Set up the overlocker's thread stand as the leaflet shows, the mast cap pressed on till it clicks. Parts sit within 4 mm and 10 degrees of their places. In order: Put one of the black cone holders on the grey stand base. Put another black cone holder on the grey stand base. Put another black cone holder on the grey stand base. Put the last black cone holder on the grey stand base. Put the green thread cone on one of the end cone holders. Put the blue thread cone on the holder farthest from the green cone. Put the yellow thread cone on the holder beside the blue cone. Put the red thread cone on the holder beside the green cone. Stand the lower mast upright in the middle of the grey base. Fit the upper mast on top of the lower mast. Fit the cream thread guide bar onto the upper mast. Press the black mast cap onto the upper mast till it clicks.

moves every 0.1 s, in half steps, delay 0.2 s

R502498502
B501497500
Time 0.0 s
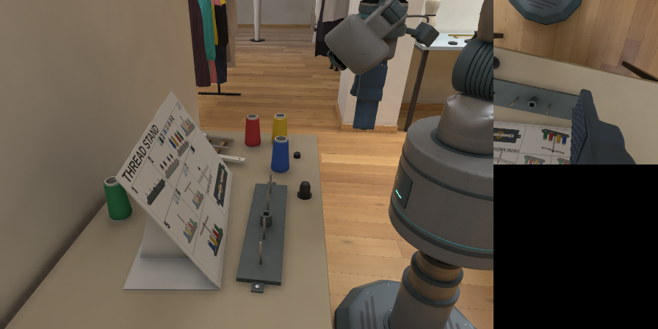C531 R547561375500600499479499402090e619456424

B503489501
B506478503
B509466505
B511456506
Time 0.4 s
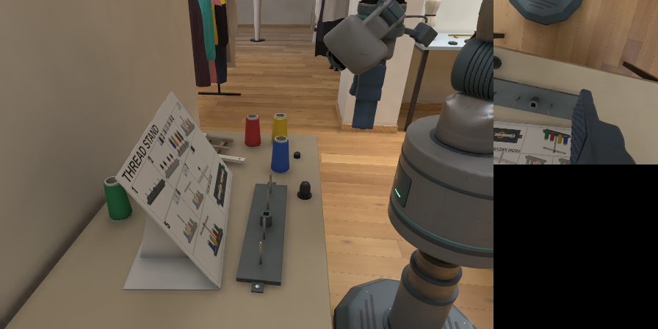C531 R547561378500600500479500402090e619456428

B513447507
B515440507
B517435508
B517433508
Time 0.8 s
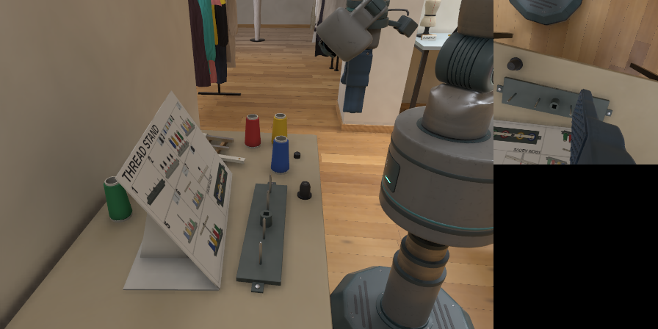C531 R548561398500600500481500402090e618456449

B517433509
B517434508
B517437508
B515443507
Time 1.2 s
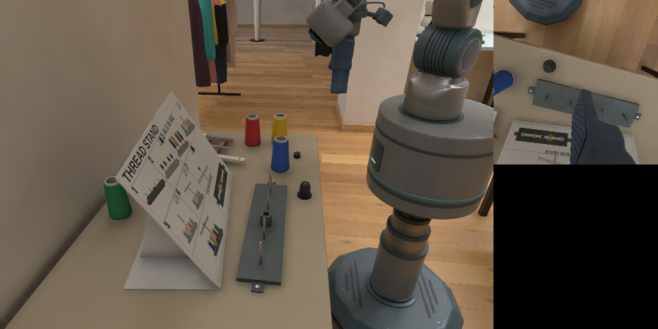C531 R547561424500600499483499401090e616456476

B513451507
B510461505
B507471504
B504482502
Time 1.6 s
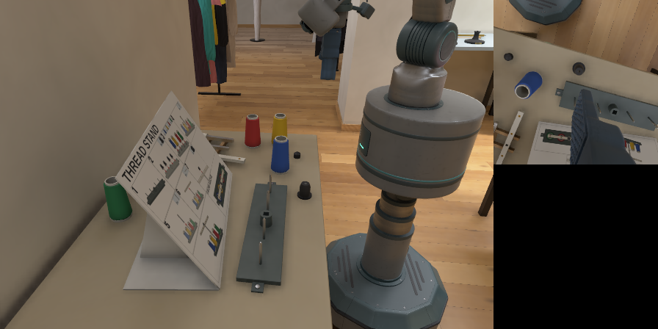C531 R546561446500600499485499401090e614456497

hold
hold
hold
hold
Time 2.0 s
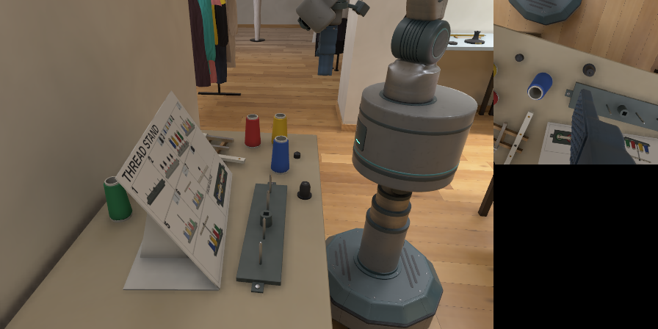C531 R546561449500600499486499401090e614456502

hold
hold
E510498
E534494
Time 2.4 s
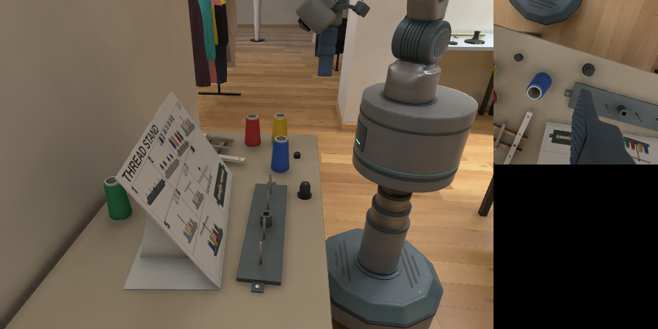C531 R546561448500600499486499401090e614456502

E567488
E600481
E628476
E645473
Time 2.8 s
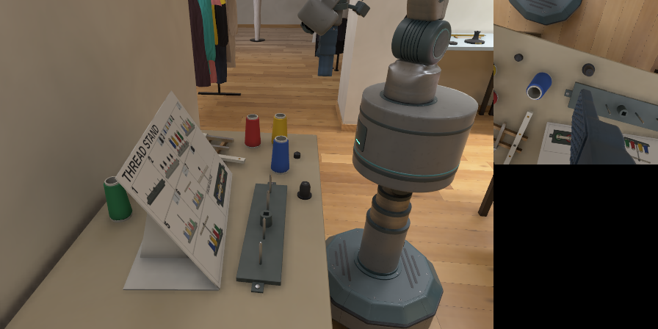C531 R546561448500600499486499401090e614456502

E650472
E641474
E619478
E587484
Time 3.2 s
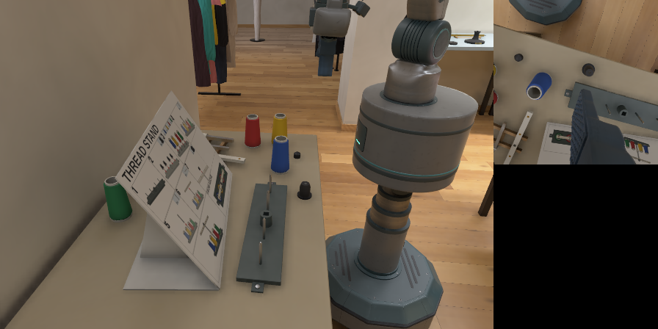C531 R546561448500600499486499401090e614456502

E551490
hold
hold
hold
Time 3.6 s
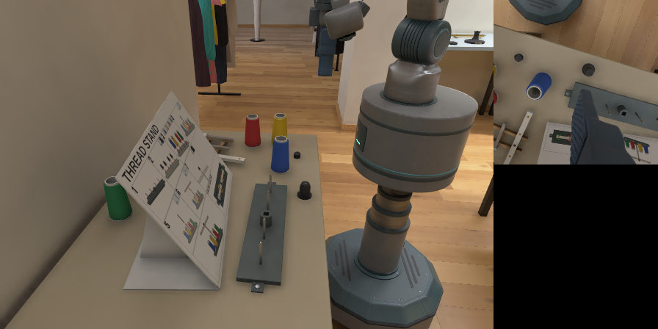C531 R546561448500600499486499401090e614456502

hold
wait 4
R502496502e502508502
Re505514503
Re505518505
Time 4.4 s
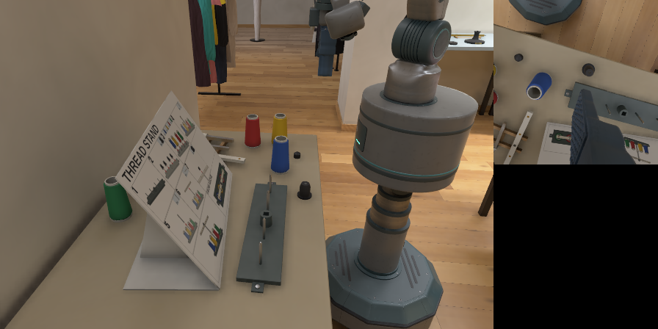C531 R546561448500600499486499401090e614457502

Re507520505
Re507526505
Re509530507
Re509534507
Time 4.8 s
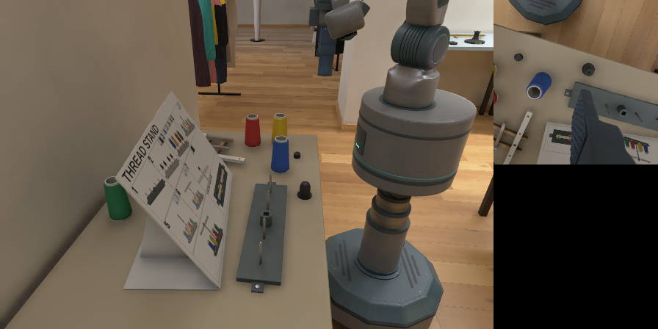C531 R546561448500600499486499401090e616461503

R502496502e509538507
Re509540507
Re509542507
Re507542505
